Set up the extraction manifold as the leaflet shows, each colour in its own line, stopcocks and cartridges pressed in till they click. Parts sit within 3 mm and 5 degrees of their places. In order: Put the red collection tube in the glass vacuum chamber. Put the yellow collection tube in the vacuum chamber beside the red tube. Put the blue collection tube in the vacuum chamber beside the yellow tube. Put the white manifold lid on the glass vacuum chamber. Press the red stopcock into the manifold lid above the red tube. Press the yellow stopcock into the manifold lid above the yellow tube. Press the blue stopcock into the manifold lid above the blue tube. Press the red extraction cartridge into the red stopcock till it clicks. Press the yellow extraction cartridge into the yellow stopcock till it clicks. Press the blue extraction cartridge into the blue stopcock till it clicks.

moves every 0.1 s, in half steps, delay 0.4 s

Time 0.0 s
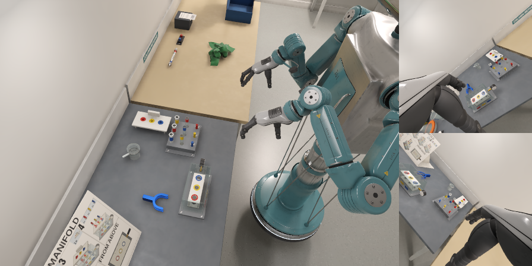C551 R574690481500600500400500507096t515488623i521606624m504606625e636697506 L561671395500600500600500493096t515512623i521394624m504394625e613651331

hold
B503502503
B512508512
B523516524
B533524535
B541530543
B546533549
B548535552
B547535552
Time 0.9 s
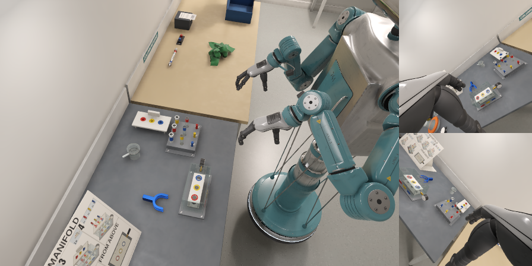C551 R565690472500600500400500502096t515488623i521606624m504606625e629697502 L558671386500600500600500498096t515512623i521394624m504394625e612651326

B544533548
B538528541
B530522533
B521515523
B510507511
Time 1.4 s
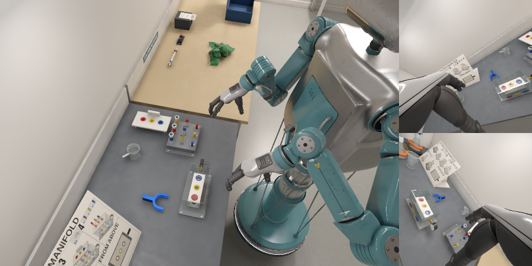C551 R534690428500600500402500481096t515488623i521606624m504606625e588697469 L544672342500600500598500519096t515512623i521394624m504394625e611651294

hold
hold
hold
hold
hold
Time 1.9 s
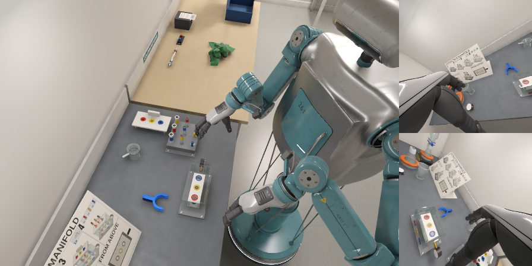C551 R525690411500600500404500474096t515488623i521606624m504606625e576697456 L542672327500600500596500527096t515512623i521394624m504394625e612651284

hold
hold
hold
Re510504482
Re519510466
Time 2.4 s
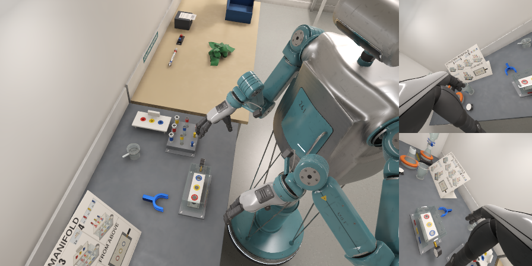C551 R526690412500600500404500474096t515488623i521606624m504606625e577697457 L542672327500600500596500526096t515512623i521394624m504394625e612651284

Re520510465
hold
hold
hold
hold
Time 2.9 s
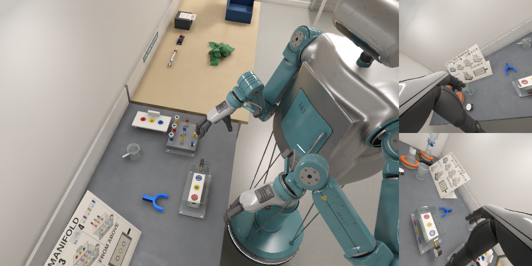C551 R526690412500600500404500474096t515488623i521606624m504606625e580698451 L542672327500600500596500526096t515512623i521394624m504394625e611652284

hold
hold
Ri501500500
Ri502500500m501500500
Rm502500500
Rm502500500
Ri501500500
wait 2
R499500502i500498501 L500502500500502500500m500501500
R494506516500498500500t500505501i500491501m500494500e493504520 L493506502500510500500t500494501i500506501m500506500
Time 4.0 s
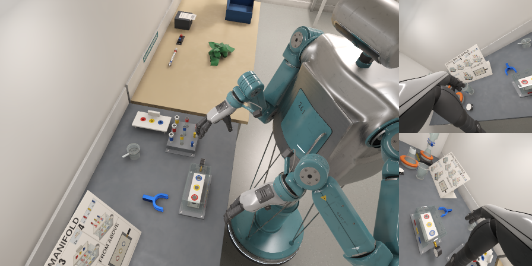C551 R526690412500600500404500474096t515488623i524605624m506606625e580698451 L542671327500600500596500526096t515512623i521394624m504394625e611652284

R487512534500496500500t500511501i500486501m500488500e485506548 L486510501500518500500t500489501i500511501m500512500
R477520557500494500500t500512501i500488500m500488500e478504587 L479516503500526500500t500489501i500512501m500512500
R468528576500492500500t500513500i500490499m500488500e478498619 L475522505500532500500t500487500i500512500m500512500
R463536585500490500500t500512500i500489500m500488500e489492634 L473526506500536500500t500488500i500511500m500512500
R464540588500490500500t500512500i500488500m500488500e510490617 L472528505500538500500t500488500i500511500m500512500
R464542588500490500500t500513500i500487500m500488500 L472528505502538501500t500487500i500511500m500512500
R465544586500492500500t500511500i500488500m500488500 L472530505502538501500t500489500i500512500m500512500
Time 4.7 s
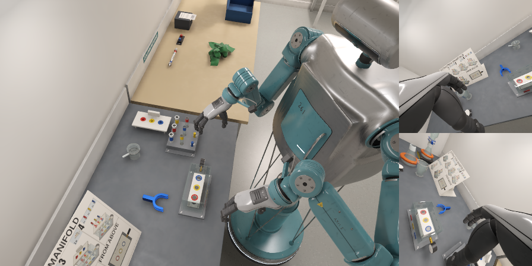C551 R522693421500600500405500470079t515499624i524591625m506595625e577699461 L539674328500600500599500511080t515501624i521406626m504406625e612653284

R465546586500492500500t500510500i500488500m500488500 L473532503500538500500t500490500i500512500m500512500
R465548586500490500500t500509500i500495500m500488500 L472534505500538500500t500491500i500506500m500505500
R465550583500490500500t500509500i500495500m500495500 L472534505500538500500t500496500i500506500m500505500
R466552582499492502500t500503500i500497500m500495500 L472536505500536500500t500497500m500503500
R467552577499492502500t500504500 L472536505499536502500t500501500i500502500m500501500
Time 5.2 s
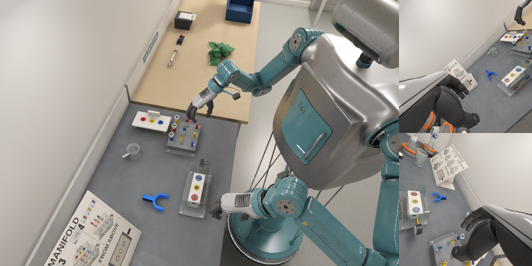C551 R512705445500600500408500462043t515517624i524573625m506576625e580697490 L531682329500600500597500476044t515483624i521424626m504424625e613655285

R470550572500492500500t500501500 L472538505499538502500t500494499i500504499m500502499
R477540557502494501500t500508498i500496499m500496498 L472540505500538500500t500498500i500501500m500501500
R486528538t500501500i500499500m500499500 L470542503500538500500t500495499i500503499m500502499
R491514519t500501500i500501500 L473542503500538500500t501490497i500506498m500504499
R498504506500500500500 L473544503499538502500t500501500i500499500m500500501
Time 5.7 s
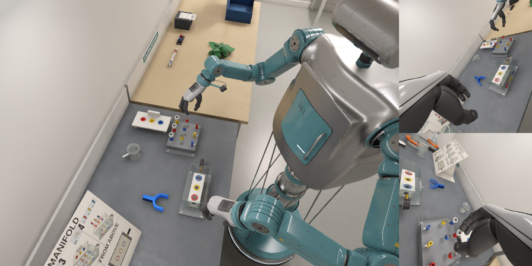C551 R503718466500600499411500454026t515525625i524566625m506567625e587693503 L524692330500600500583500444032t515477625i521431626m504430625e608659288

R500500500i500501500m500501500 L473546503499536502500m500499501
L473544503500536500500t499506502
L478538504500530500500
L483530504499522502500
L492516501499512502500
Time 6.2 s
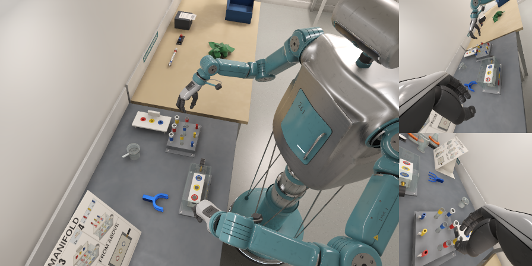C551 R500723474500600500412500452023t515528624i524566625m506565625e587691507 L516703332500600500558500419022t516471623i521435624m504433625e598662295

hold
hold
L500500500500500500500
hold
hold
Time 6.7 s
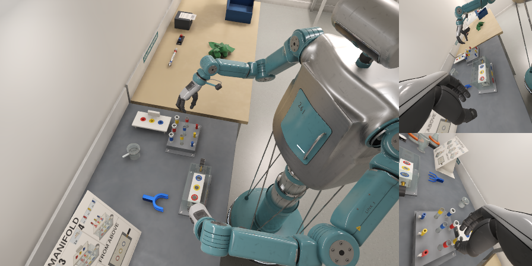C551 R500723474500600500412500452023t515528624i524566625m506566625e587691507 L512711332500600500541500409028t515475625i521432625m504431625e589663303

R500514500
R500530500
R500544500
R500552500
R502554501e510512482
R502550501
R500542500
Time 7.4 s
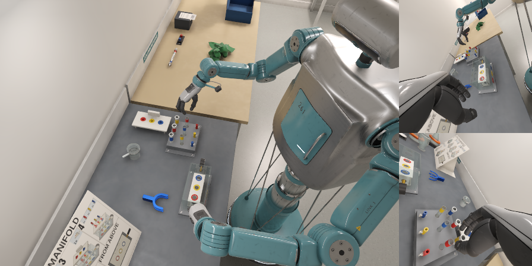C551 R500729474500600500412500452023t515528624i524566625m506566625e588692506 L512711332500600500540500409028t515475625i521432625m504431625e589663303

R500532500t500503500i500498500m500498500
R500520500t500505500i500496500m500495500
R500510500i500496500
Rt500504500i500495500m500495500
Rt500504500i500495500m500495500
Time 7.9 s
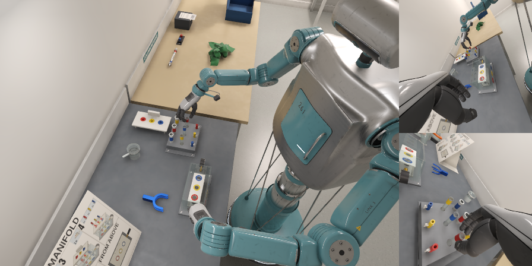C551 R500741474500600500412500452022t515528624i524565625m506566625e590694502 L512711332500600500541500409028t515475625i521432625m504431625e589663303

Rt500504500i500495500m500495500
Rt500504500i500495500m500495500
Rt500502499i500499499m500499499
Rt500506498i499498499m500498499
Rt501508497m500498498
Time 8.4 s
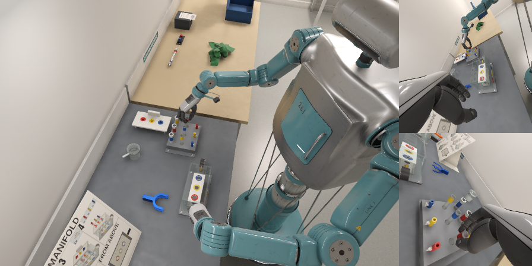C551 R500742474500600500412500452011t515534624i524559625m506559625e590694502 L512711332500600500541500409028t515475625i521432625m504431625e589663303

Ri499497499m500497499
R500498500
R500482500t500506499i500496499
R500460500
R500432500
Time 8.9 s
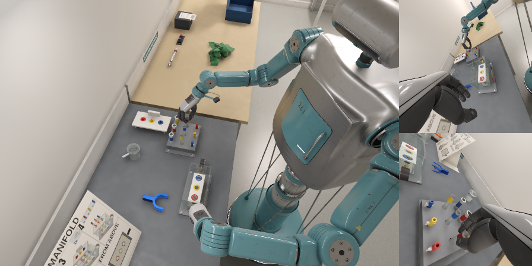C551 R500742474500600500412500452008t515535624i523559625m506558625e590694502 L512711332500600500541500409028t515475625i521432625m504431625e589663303

R500410497
R501400487
R504406471
R506436439e470504479
R508470412e471518457
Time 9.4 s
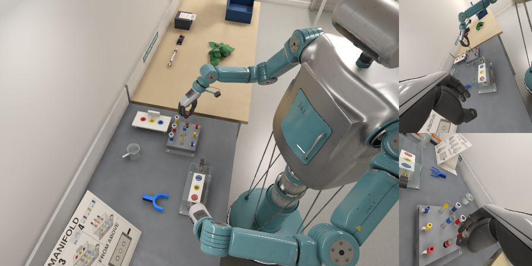C551 R500729473500600500412499452008t515535625i524558625m506558626e589692505 L512711332500600500541500409028t515475625i521432625m504431625e589663303

R510490394e476522445
R511496393499500502500e480520440
R511500393e481518436
R511502393e483518432
R510500392499498502500
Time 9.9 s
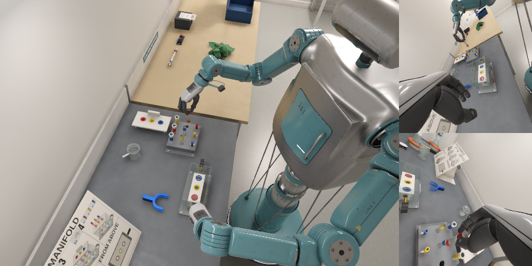C551 R502715459500600500412500452008t515535625i524558625m506558626e582693502 L512711332500600500541500409028t515475625i521432625m504431625e589663303

R511500393
R511500393499500502500
R511500393e471494448
R511500393e455482466
R511500396e447476470
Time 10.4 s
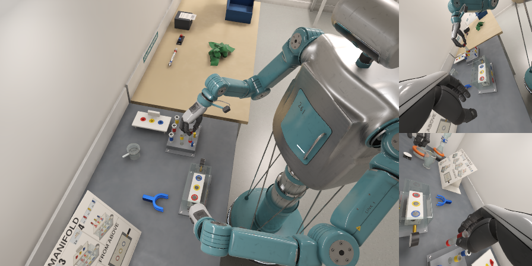C551 R504714429499600499412499452008t515535625i524558625m506558626e577697484 L512711332500600500541500409028t515475625i521432625m504431625e589663303

R511500393e444472464
R511500393497500500500e445466457
R511502396t502506498m500496498e451464450
R510508403499500502500e472474438
R508526427e496490446
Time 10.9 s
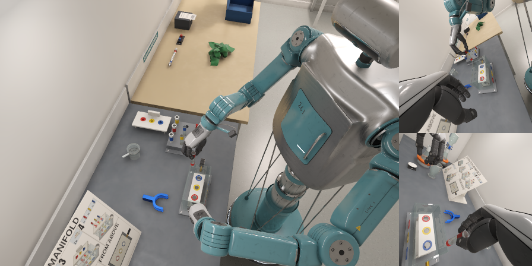C551 R507714401498600499412498452008t515535625i524558625m506558626e568695471 L512711332500600500541500409028t515475625i521432625m504431625e589663303

R505544454
R501550480
R501544496
R500524500
hold
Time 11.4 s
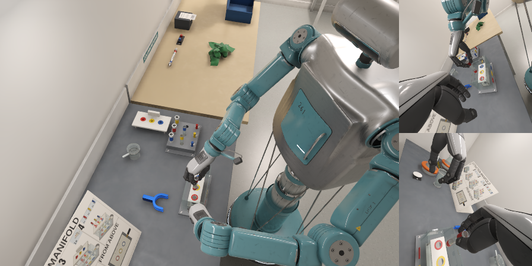C551 R510718376497600499412497452008t516535624i524558625m506558625e558688456 L512711332500600500541500409028t515475625i521432625m504431625e589663303

hold
R500500500
R500502500
R499506502498500499500
R499510502497500495500
R499512502
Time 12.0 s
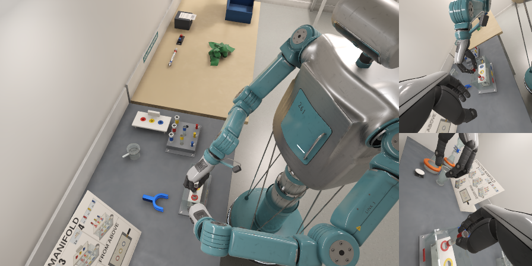C551 R510726375497600499412497452008t516535624i524558625m506558625e560689454 L512711332500600500541500409028t515475625i521432625m504431625e589663303

R499514502t500507498m500497499
R500520500
R500526500
R500534500
R500540500
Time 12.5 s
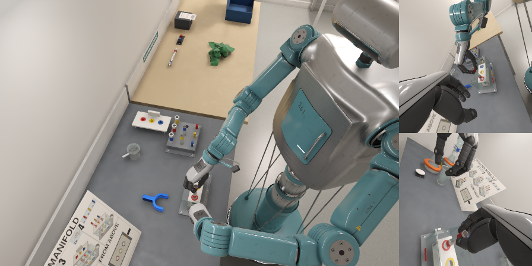C551 R510728375500600497412498452008t516535624i524558625m506558625e561689455 L512711332500600500541500409028t515475625i521432625m504431625e589663303

R502538501
R500532500
R500526500
R500522500
R500512500
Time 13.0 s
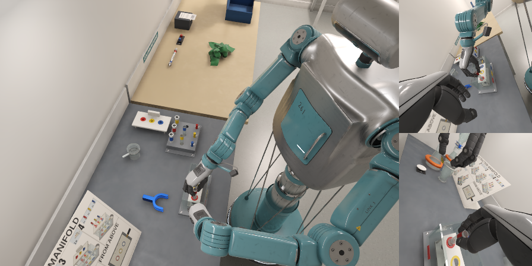C551 R510735375500600497412498452008t516535624i524558625m507558625e562691455 L512711332500600500541500409028t515475625i521432625m504431625e589663303

hold
hold
Rt500503499i499498499m500498499
Rt500501500i500499500m500499500
Rt500499500i500501500m500501500
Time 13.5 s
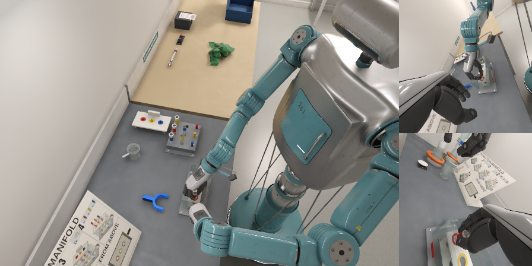C551 R510742375499600497412498452008t516535624i524558625m507558625e564691454 L512711332500600500541500409028t515475625i521432625m504431625e589663303

Rt500499500i500502500m500502500
Rt500498500i500503500m500503500
Rt500497500i500503500m500504500
R500500500t500494500i500506500m500508500
Rt500496500m500509500
Rm500509500
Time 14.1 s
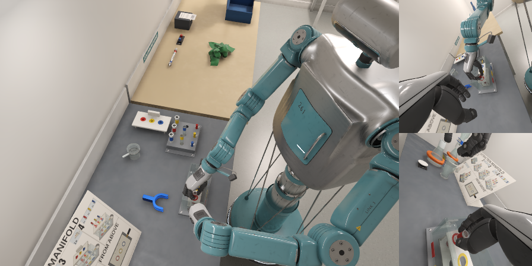C551 R510742375500600497412498452011t516533625i524560625m507559625e564691454 L512711332500600500541500409028t515475625i521432625m504431625e589663303

Rm499508501
Rm499507501
Rm499507502
R493494502
R493486502
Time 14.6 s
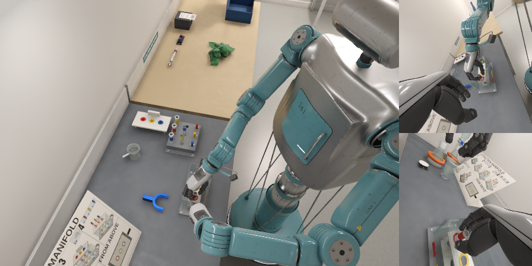C551 R511742375499600497412498452022t515528625i524566625m507564624e564692454 L512711332500600500541500409028t515475625i521432625m504431625e589663303

R493476502
R495466503
R493456520m500503501
R488450548m500499500e479494545
R484458573501500498500m501496500
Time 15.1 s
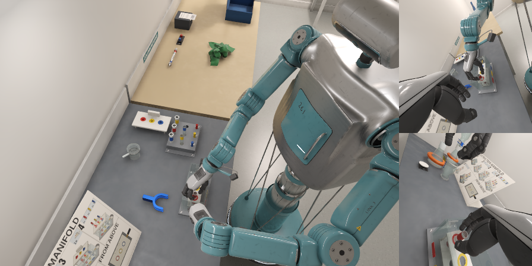C551 R510740375499600497412498452024t515528625i524566625m506568625e564691454 L512711332500600500541500409028t515475625i521432625m504431625e589663303

R480478594m500495499
R477494602
R479498604503500500500
R479496604
R479498604
